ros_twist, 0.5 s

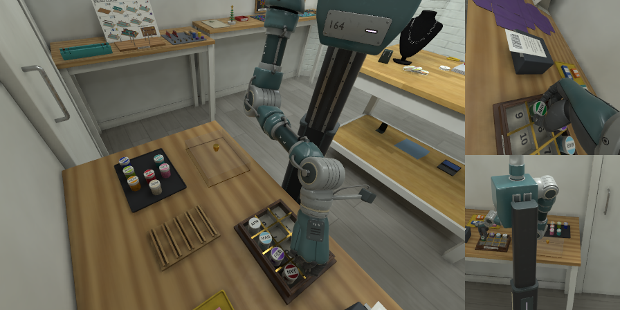R 459 148 53, -1 0 -100, 92 40 -1, 16, tips 15 25 124, 16 67 125, 6 45 63, -10 43 56, -22 42 51. Base. Camera 735 96 586, -61 -38 -69, -56 83 4

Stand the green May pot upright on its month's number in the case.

twist: {linear: {x: 0.000, y: 0.000, z: 0.001}, angular: {x: 0.00, y: 0.00, z: 0.00}}
gripper: {position: 0.021}
thumb: {thumb_x: -0.002, thumb_y: -0.028, thumb_z: 0.004}
index: {index_x: -0.003, index_y: 0.028, index_z: 0.006}
middle: {middle_x: 0.000, middle_y: 0.000, middle_z: 0.000}
ring: {ring_x: 0.000, ring_y: 0.000, ring_z: 0.000}
little: {little_x: 0.000, little_y: 0.000, little_z: 0.000}
cmd_vel: {linear: {x: 0.000, y: 0.000}, angular: {z: 0.000}}
